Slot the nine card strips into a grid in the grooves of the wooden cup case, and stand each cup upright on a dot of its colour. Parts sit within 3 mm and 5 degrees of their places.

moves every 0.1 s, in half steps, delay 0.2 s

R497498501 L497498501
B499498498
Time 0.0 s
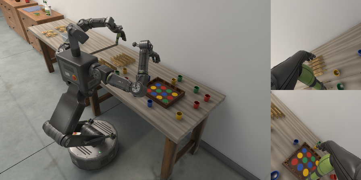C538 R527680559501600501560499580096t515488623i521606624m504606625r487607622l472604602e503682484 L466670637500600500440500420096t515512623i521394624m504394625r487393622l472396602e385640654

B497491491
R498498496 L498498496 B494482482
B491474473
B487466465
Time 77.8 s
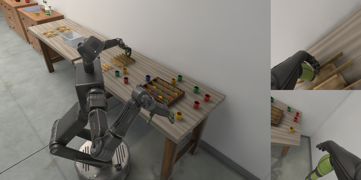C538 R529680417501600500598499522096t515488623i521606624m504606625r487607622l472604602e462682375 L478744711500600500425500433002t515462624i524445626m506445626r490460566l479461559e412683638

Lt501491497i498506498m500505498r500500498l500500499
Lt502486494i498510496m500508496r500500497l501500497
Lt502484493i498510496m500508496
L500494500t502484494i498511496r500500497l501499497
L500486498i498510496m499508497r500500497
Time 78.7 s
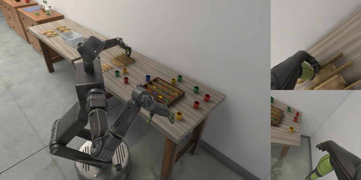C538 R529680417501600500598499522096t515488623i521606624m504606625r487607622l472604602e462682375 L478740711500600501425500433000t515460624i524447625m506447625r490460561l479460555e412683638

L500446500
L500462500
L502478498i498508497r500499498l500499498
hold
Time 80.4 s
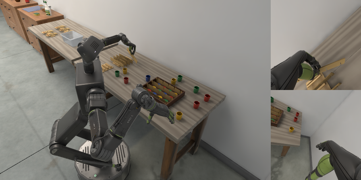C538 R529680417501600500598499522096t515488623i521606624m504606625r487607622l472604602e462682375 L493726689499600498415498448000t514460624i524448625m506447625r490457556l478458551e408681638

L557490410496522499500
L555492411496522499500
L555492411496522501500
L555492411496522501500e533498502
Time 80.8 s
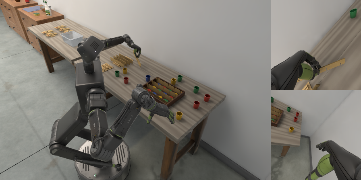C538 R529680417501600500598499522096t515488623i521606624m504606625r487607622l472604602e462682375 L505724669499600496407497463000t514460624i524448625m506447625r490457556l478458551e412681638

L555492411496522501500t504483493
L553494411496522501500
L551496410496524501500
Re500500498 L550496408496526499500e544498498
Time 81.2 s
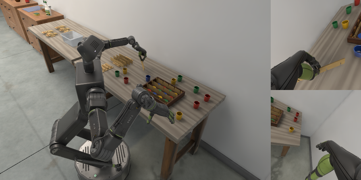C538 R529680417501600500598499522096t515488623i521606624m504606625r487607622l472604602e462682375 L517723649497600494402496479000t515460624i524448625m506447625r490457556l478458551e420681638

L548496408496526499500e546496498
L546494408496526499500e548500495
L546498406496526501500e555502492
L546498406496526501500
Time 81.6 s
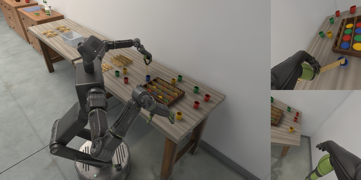C538 R529680417501600500598499522096t515488623i521606624m504606625r487607622l472604602e462682375 L528723628496600491400496499000t515460624i524448625m506447625r490457556l478458551e430682637

L544498405496526501500
L542500405496526499500
L542502405496526499500
L542502407496526499500
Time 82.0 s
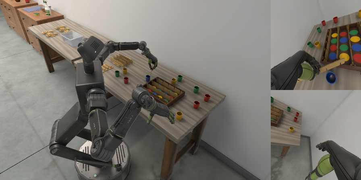C538 R529680417501600500598499522096t515488623i521606624m504606625r487607622l472604602e462682375 L538723607493599490402495519000t515460624i524448625m506447625r490457556l478458551e444682634

L542500405496526501500e568500469
L542502405496526501500e567496466
L542502405496526499500
L540502405496526499500
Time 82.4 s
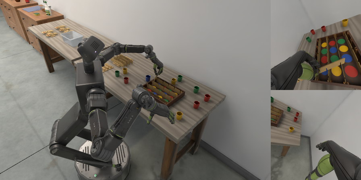C538 R529680417501600500598499522096t515488623i521606624m504606625r487607622l472604602e462682375 L547724586491599488408496538000t515460624i524448625m506447625r490457556l478458551e459683627

L540502405496526499500
L540504405496526499500
L538504406496524501500
L533502415496522501500
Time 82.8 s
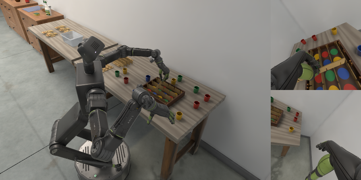C538 R529680417501600500598499522096t515488623i521606624m504606625r487607622l472604602e462682375 L556725565488599488417497556000t515460624i524448625m506447625r490457556l478458551e474685616

L530502428496520499500e548498440
L520502452498514498500e535496455
L511498472498508498500
L504498489
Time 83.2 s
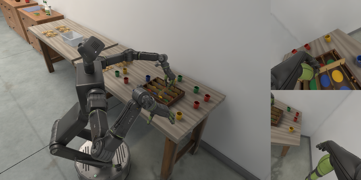C538 R529680417501600500598499522096t515488623i521606624m504606625r487607622l472604602e462682375 L563726548486598487426498568000t515460624i524448625m506447625r490457556l478458551e484685603

hold
hold
hold
hold
hold
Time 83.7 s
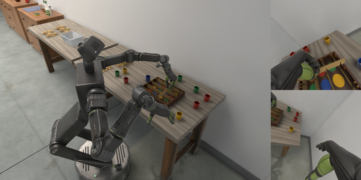C538 R529680417501600500598499522096t515488623i521606624m504606625r487607622l472604602e462682375 L563726547486598487427499569000t515460624i524448625m506447625r490457556l478458551e485686601

L496498503
L495500505
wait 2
L498496500
hold
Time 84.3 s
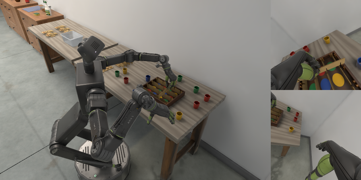C538 R529680417501600500598499522096t515488623i521606624m504606625r487607622l472604602e462682375 L563726547486598487427499569000t515460624i524448625m506447625r490457556l478458551e485686602

L499500504
L500506510496500499500
L501508516491500497500t505483493i497509496
L501508518489498498500
L501506514491498497500
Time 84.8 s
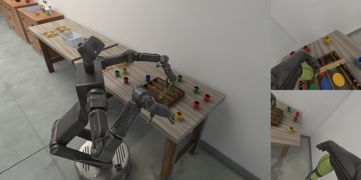C538 R529680417501600500598499522096t515488623i521606624m504606625r487607622l472604602e462682375 L564727549487598484427501569000t515460624i524448625m506447625r490457556l478458551e484688603

hold
hold
hold
hold
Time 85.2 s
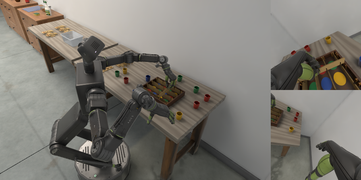C538 R529680417501600500598499522096t515488623i521606624m504606625r487607622l472604602e462682375 L564728550488597480427505568000t515460624i524447625m506447625r490457556l478458551e483689604

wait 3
L498492500498504500500
L498490502496506501500
L499498504496504503500
L497506505496502503500
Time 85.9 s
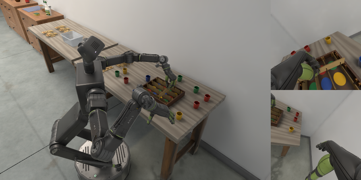C538 R529680417501600500598499522096t515488623i521606624m504606625r487607622l472604602e462682375 L564728550487597479428505569000t515460624i524447625m506447625r490457556l478458551e484689603

hold
hold
hold
L498500500502500498500
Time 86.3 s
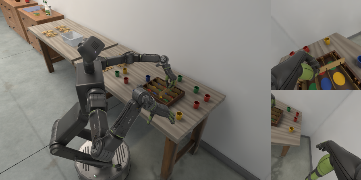C538 R529680417501600500598499522096t515488623i521606624m504606625r487607622l472604602e462682375 L564728550485596478429506570000t515460624i524447625m506447625r490457556l478458551e484690603

hold
L498500502502498498500
hold
hold
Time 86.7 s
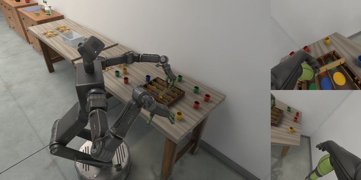C538 R529680417501600500598499522096t515488623i521606624m504606625r487607622l472604602e462682375 L564729550487597479429506570000t515460624i524447625m506447625r490457556l478458551e484690603

hold
L498500500
L496502501498500500500
L496506503
L498510502
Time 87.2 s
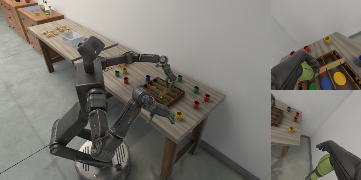C538 R529680417501600500598499522096t515488623i521606624m504606625r487607622l472604602e462682375 L564729550487597478428506570000t515460624i524447625m506447625r490457556l478458551e484691603

L498514502
L498516500
L496510499
L493504497
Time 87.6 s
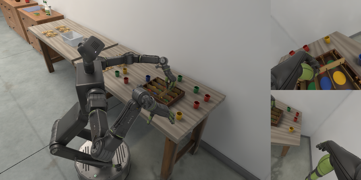C538 R529680417501600500598499522096t515488623i521606624m504606625r487607622l472604602e462682375 L564732551487597478428506570000t515460624i524447625m506447625r490457556l478458551e483692603

L494508501498500500500
L498516502496500503500
L500522502497502505500
L503524504497502505500
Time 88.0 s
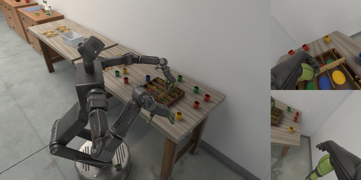C538 R529680417501600500598499522096t515488623i521606624m504606625r487607622l472604602e462682375 L564735550486596477428506569000t515460624i524447625m506447625r490457556l478458551e483694603

L501522504496500503500
L498518502
L498508502498500500500
hold
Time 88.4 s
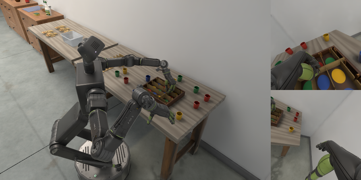C538 R529680417501600500598499522096t515488623i521606624m504606625r487607622l472604602e462682375 L564740551484595475429506570000t515460624i524447625m506447625r490457556l478458551e484697601

hold
hold
L498498502500498500500t502491497i499504498m500504498
Lt500499500i500501500m500501500
L498498502500498500500t500502500i500498500m500498500
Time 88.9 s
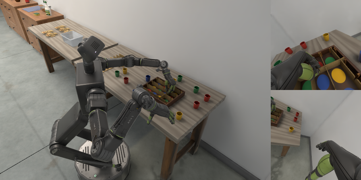C538 R529680417501600500598499522096t515488623i521606624m504606625r487607622l472604602e462682375 L564741551483595474429506570000t515460624i524447625m506447625r490457556l478458551e484697600

Lt500504500i500496500m500496500
L496488501t500510500i501489500m500489500r500501502l500501501
L496472503t500518500i500482500m500482500r500503503l501503503
L495448507t500514500m500486500r500501505l501502505e500470510
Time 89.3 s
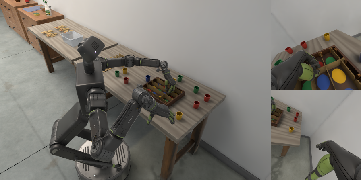C538 R529680417501600500598499522096t515488623i521606624m504606625r487607622l472604602e462682375 L564740551483595474428506569004t515463624i524444625m506444625r490457556l478458551e484697601

L489434516500498500500r500501503
L473448543502488500500r499499505l500500502
L458472573506478501500r500501505l500500503
L451486590506474501500r500501505
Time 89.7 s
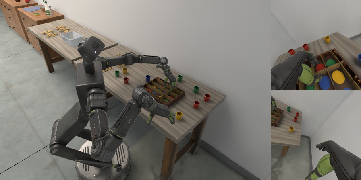C538 R529680417501600500598499522096t515488623i521606624m504606625r487607622l472604602e462682375 L563730553484595474427506568036t515478624i524428625m506428625r490459561l479461555e481691607

L450490592504474501500l500500503
L448492593504474501500e428488562
L450492592506474501500e423480557
L450492592506474501500
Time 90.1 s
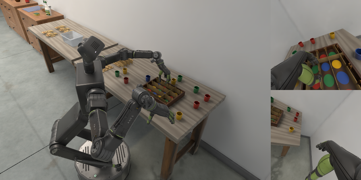C538 R529680417501600500598499522096t515488623i521606624m504606625r487607622l472604602e462682375 L553727573488596476415503552036t515479624i524427625m506428625r490460566l478461559e465689623

L448494593505474503500
L448494595505474503500
L450496594506474501500
L450496592506472501500
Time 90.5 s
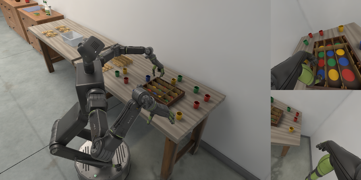C538 R529680417501600500598499522096t515488623i521606624m504606625r487607622l472604602e462682375 L542726593492597478406500534036t515479624i524427625m506428625r490460566l478461559e449686632

L447496591507472503500
L447496591507474503500
L450496592506474501500
L447498591506474501500
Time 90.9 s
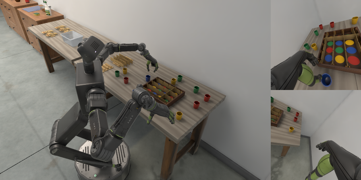C538 R529680417501600500598499522096t515488623i521606624m504606625r487607622l472604602e462682375 L531725614495598481401498513036t515479624i524427625m506428625r490460566l478461559e433685637

L445500591506474501500
L445500589506474501500
L445498589506474501500
L445500587507474503500
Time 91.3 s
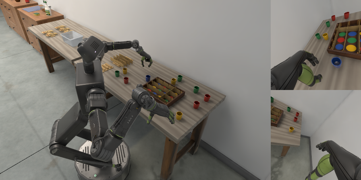C538 R529680417501600500598499522096t515488623i521606624m504606625r487607622l472604602e462682375 L520725634498599485400497493036t515479624i524427625m506428625r490460566l478461559e420683638

L445502587507474503500
L442502586504476501500
L440502586504476501500
L438504584506476501500
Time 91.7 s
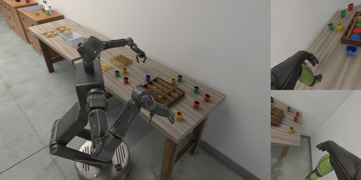C538 R529680417501600500598499522096t515488623i521606624m504606625r487607622l472604602e462682375 L508726654500599489404497473036t515479624i524427625m506428625r490460566l478461559e410681638

L438504584506478501500
L438504582506478501500
L437504580506478501500
L437502580504478501500
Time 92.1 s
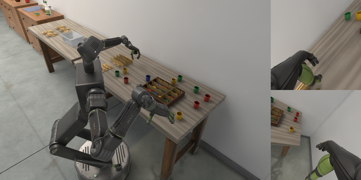C538 R529680417501600500598499522096t515488623i521606624m504606625r487607622l472604602e462682375 L494727673501600493410498457036t515479624i524427625m506428625r490460566l478461559e402679637

L435504581504478501500
Re498500500 L435504581506478501500e489504498
L439508578506478501500
L450518562504482501500
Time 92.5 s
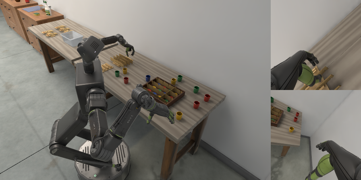C538 R529680417501600500598499522096t515488623i521606624m504606625r487607622l472604602e462682375 L480728692501600497418499442036t515479624i524427625m506428625r490460566l478461559e398679636

L465530543502488502500
L484532521502494502500
L495526507
L500514500
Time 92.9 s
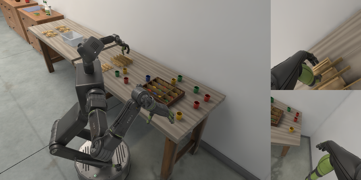C538 R529680417501600500598499522096t515488623i521606624m504606625r487607622l472604602e462682375 L470733704500600499426500433036t515479624i524427625m506428625r490460566l478461559e399679636

hold
hold
hold
hold
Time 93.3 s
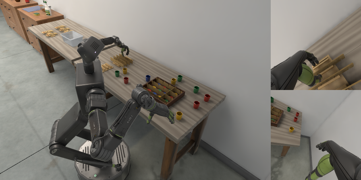C538 R529680417501600500598499522096t515488623i521606624m504606625r487607622l472604602e462682375 L470736705500600500426500433036t515479624i524427625m506428625r490460566l478461559e399679636

L502498500
L506498499
L506498497
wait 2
L500504498t500495500i500505500m500505500
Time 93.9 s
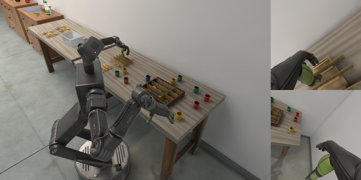C538 R529680417501600500598499522096t515488623i521606624m504606625r487607622l472604602e462682375 L471736704500600500426500433036t515479624i524427625m506428625r490460566l478461559e399680636

L500514498
L500524500i500505500m500505500
L500530500t500496500i500505500m500505500
L500528498t500496500i500505500m500505500
L500520498t500496500i500505500m500505500
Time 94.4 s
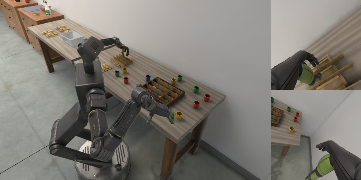C538 R529680417501600500598499522096t515488623i521606624m504606625r487607622l472604602e462682375 L471740704500600500426500433026t515474624i524433625m506433625r490460566l478461559e400680636

Lt500496500i500506500m500505500
L500500500t500496500i500505500m500505500
Lt500496500i500506500m500505500
Lt500496500i500506500m500506500
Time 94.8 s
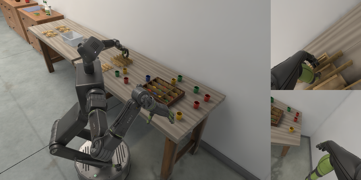C538 R529680417501600500598499522096t515488623i521606624m504606625r487607622l472604602e462682375 L471744704500600500426500433015t515469624i524439626m506439626r490460566l478461559e400680636

Lt500496500i500506500m500506500
Lt500496500i500506500m500506500
Lt500495500i499501499m500501499
Lt500495500m500500499
